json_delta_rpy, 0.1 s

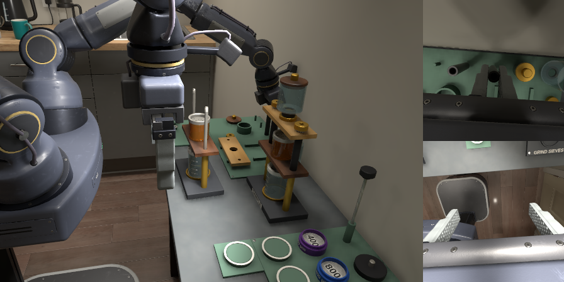R 303 -321 272, 0 0 -100, 0 -100 0, 110. L 707 157 86, 35 0 -94, -2 -100 0, 15. Base. Camera 276 -711 503, 22 86 -47, 97 -22 4

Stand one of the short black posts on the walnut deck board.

{"left": {"position": {"x": -4.7, "y": -3.5, "z": 14.4}, "grip": 0.00}}
